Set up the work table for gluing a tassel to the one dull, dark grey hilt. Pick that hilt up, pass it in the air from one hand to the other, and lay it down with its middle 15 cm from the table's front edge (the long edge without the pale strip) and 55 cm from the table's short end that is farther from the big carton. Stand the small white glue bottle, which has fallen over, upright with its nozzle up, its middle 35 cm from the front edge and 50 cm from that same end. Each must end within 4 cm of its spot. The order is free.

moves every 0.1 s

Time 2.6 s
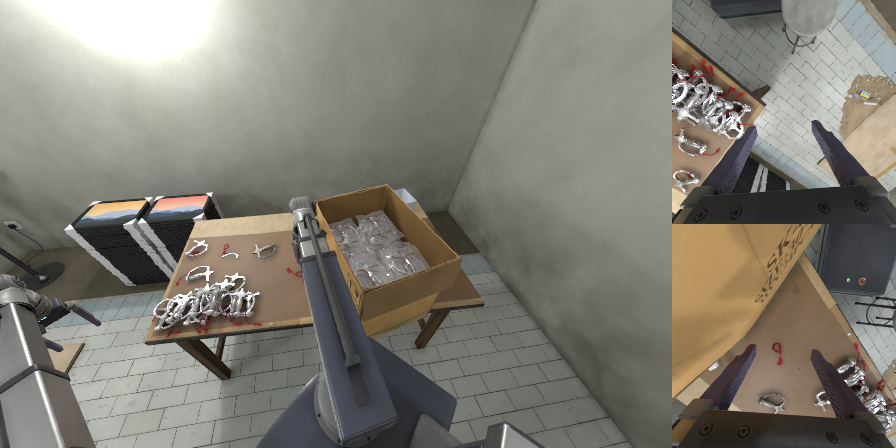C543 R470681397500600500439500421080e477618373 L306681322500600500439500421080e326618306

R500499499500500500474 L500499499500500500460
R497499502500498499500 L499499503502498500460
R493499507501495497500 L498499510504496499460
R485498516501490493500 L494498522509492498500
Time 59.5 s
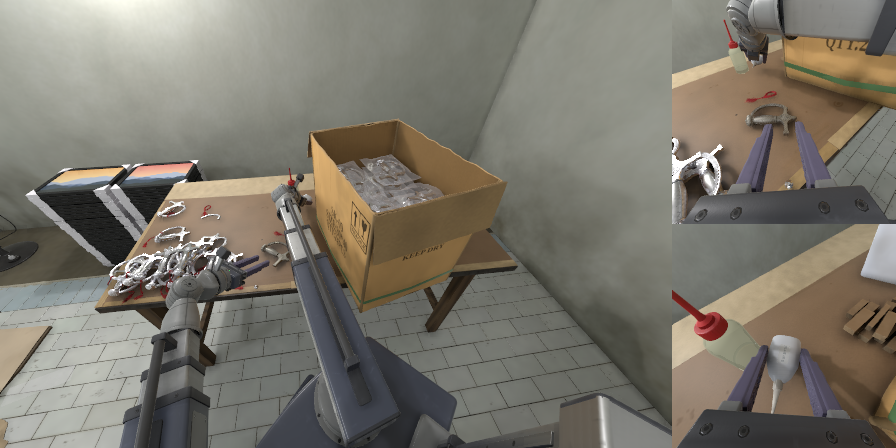C543 R465655455517564575583531455045e464615385 L443645364542548577587500451032e425615292

R458499459504504532500
R459500465501506535500
R461499472498508537500
R463499481495510537500
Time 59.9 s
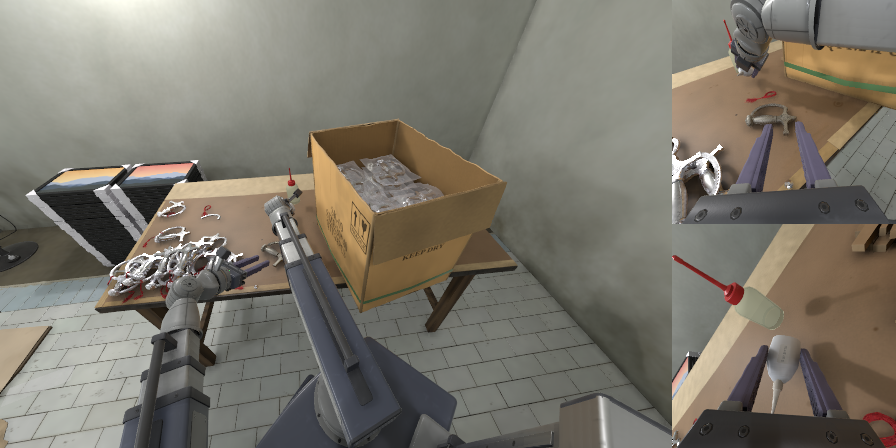C543 R447657444493564577554567449045e462617374 L442647368543548576587500451032e423617296

R466499488493511537500
R469498494491512536500
R471497498489513536500
R475498501487513534500
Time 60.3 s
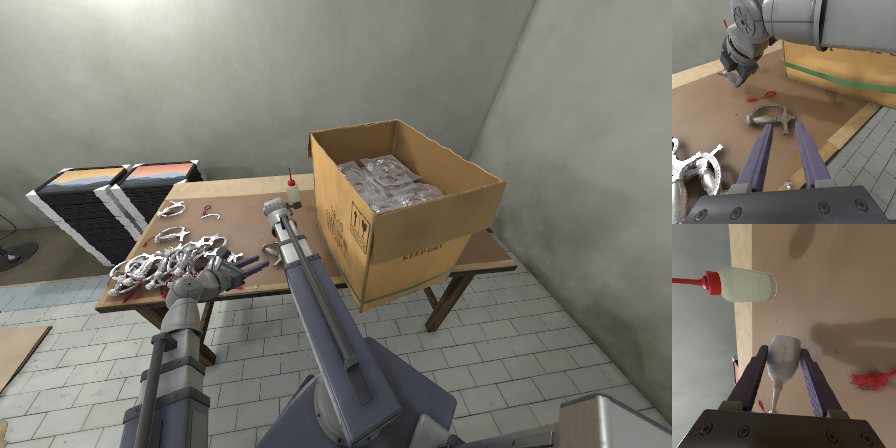C543 R434657441472563572506576435045e462617373 L442647368543548576587500451032e423617296

R479498502485514533500
R483499501482515532500
R486500499480515530500
R490501496480513527500
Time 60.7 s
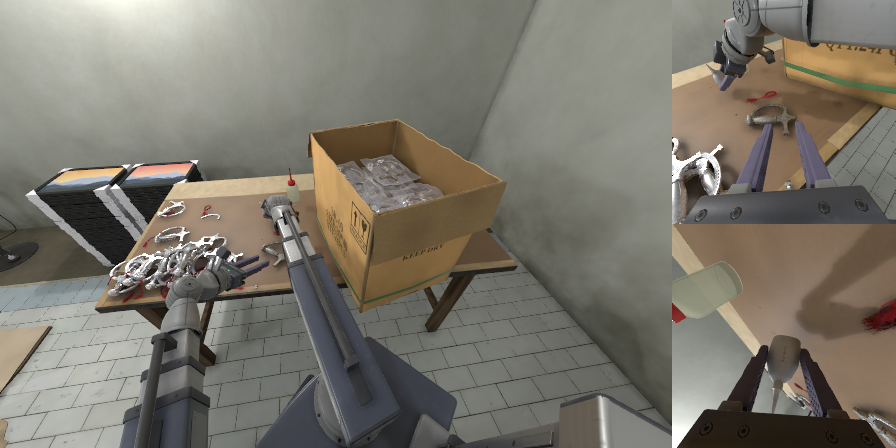C543 R427657442457564564460550423045e463617379 L442647368543548576587500451032e423617296

R494502495480512523500
R497505495482509515500
R497508495485506508500
R498510496489503501500
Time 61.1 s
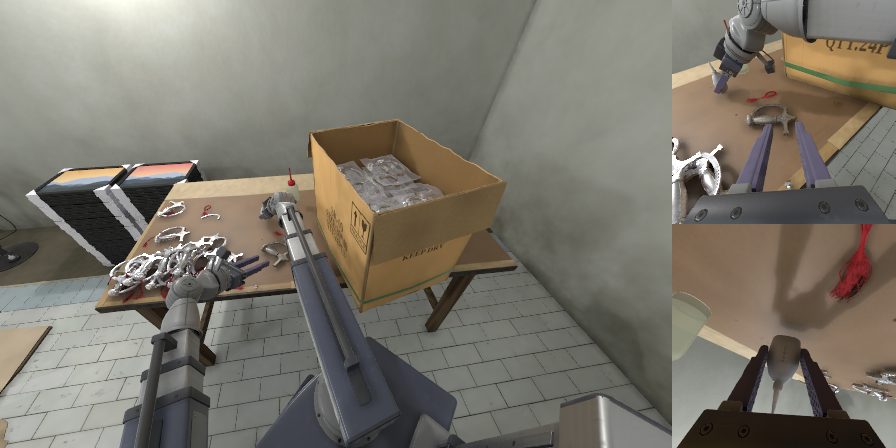C543 R425659440449567554440518422045e465617383 L442647368543548576587500451032e423617296

R500510498493502497500
R501507499496501496500
R500504499497500497500
hold
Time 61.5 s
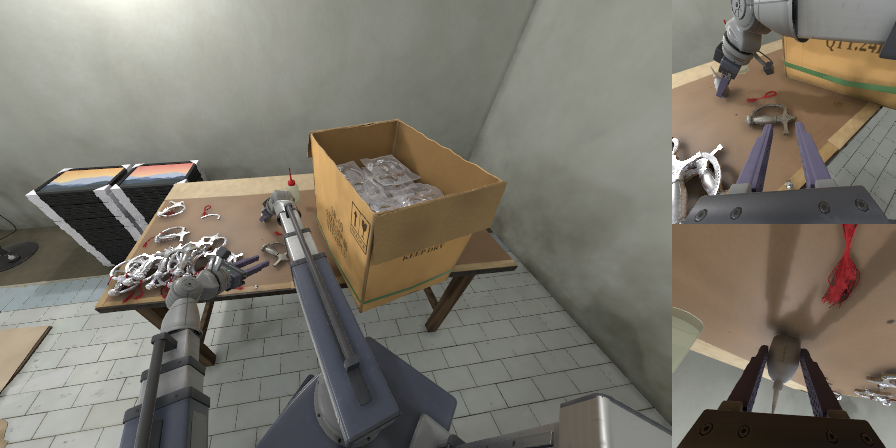C543 R426660436453573549440514421045e465615382 L443645364542548577587500451032e425615292

hold
hold
R500499500500500500517
hold
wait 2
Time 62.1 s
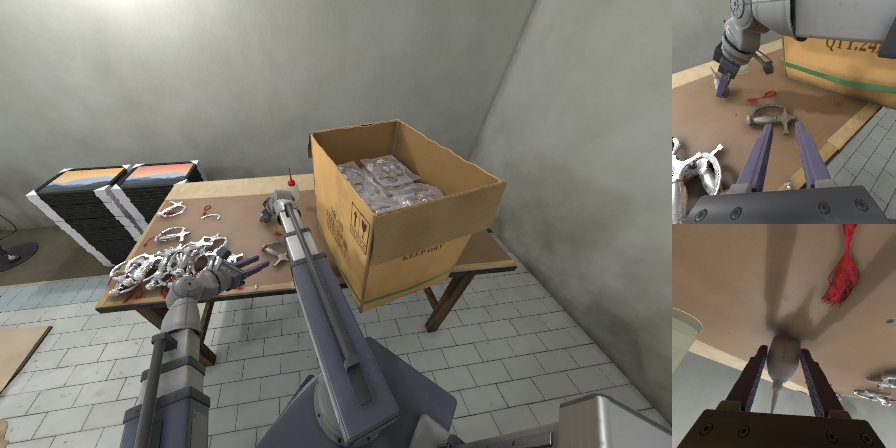C543 R425663440453573549440513421052e464617386 L442647368543549576587500451032e423617296

hold
hold
R500499499501500500516
R502496497502500501500
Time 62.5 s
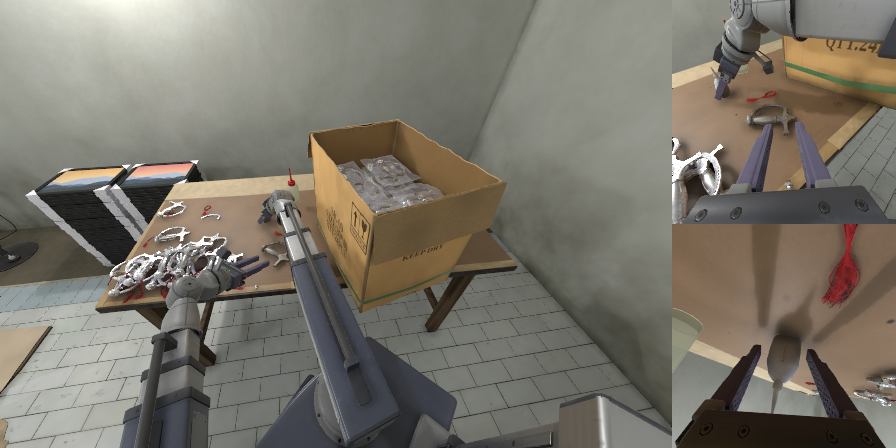C543 R426661436453573549440514421071e465615382 L443645364542549577587500451032e425615292

R505493494503500503500
R510487489505500506500
R514482484508500508500
R519477479510500509500
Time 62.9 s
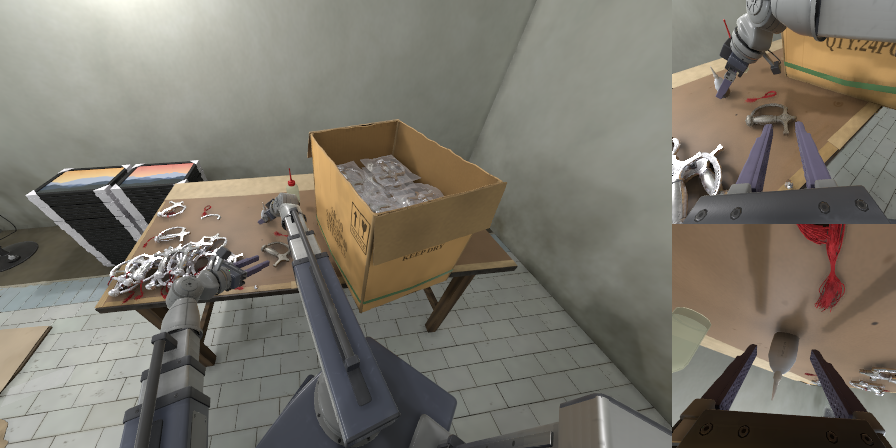C543 R430656432448566553439515422078e471615375 L443645364542549577587500451032e425615292

R522475477510500510500
R521477478509500509500
R518480481508500507500
R513485486506500505500
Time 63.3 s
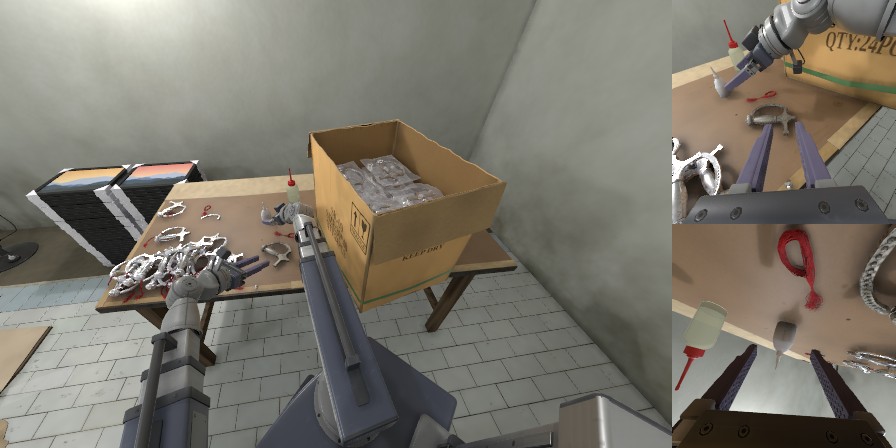C543 R437650427441552561437517425078e481617364 L441647368543548576587500451032e423617296

R508490491504500504500
R504494496
hold
hold
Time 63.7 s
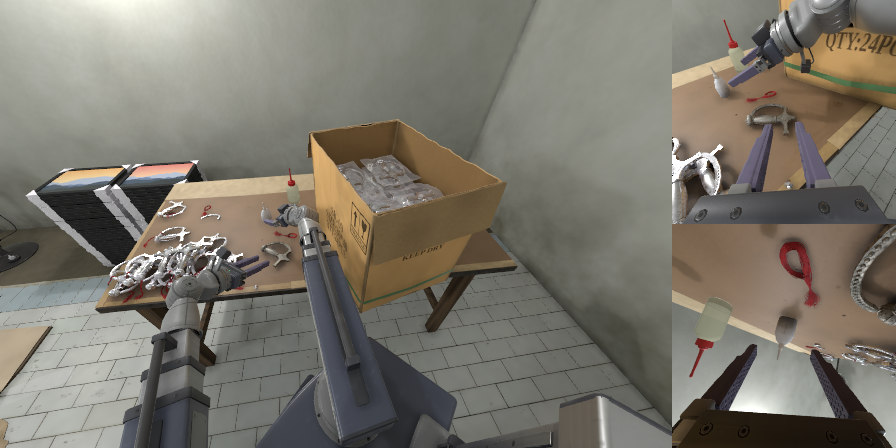C543 R440647425439548563436518425078e484617361 L442647368543549576587500451032e423617296

hold
hold
R499500499
hold
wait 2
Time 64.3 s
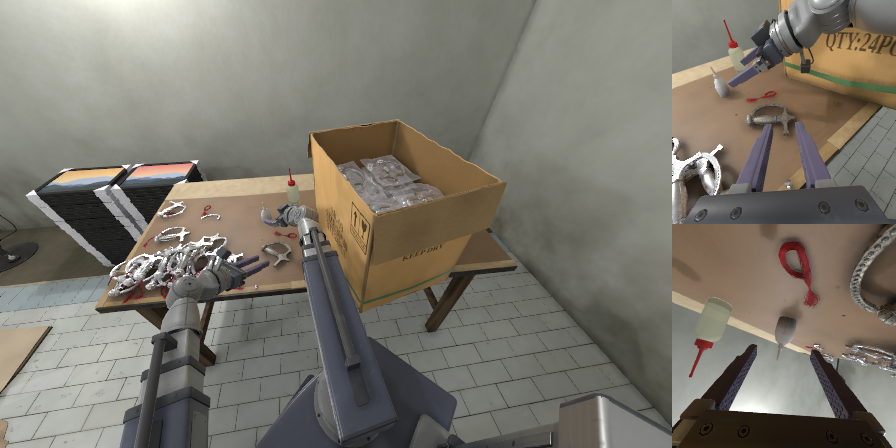C543 R439647425439548563436518425078e484617361 L442647368543549576587500451032e423617296

hold
hold
hold
hold
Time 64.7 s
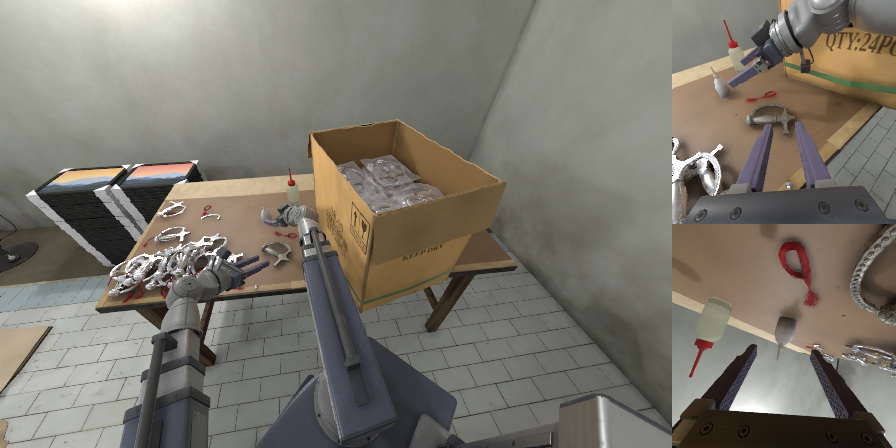C543 R439647425439548563436518425078e484617361 L442647368543549576587500451032e423617296

done
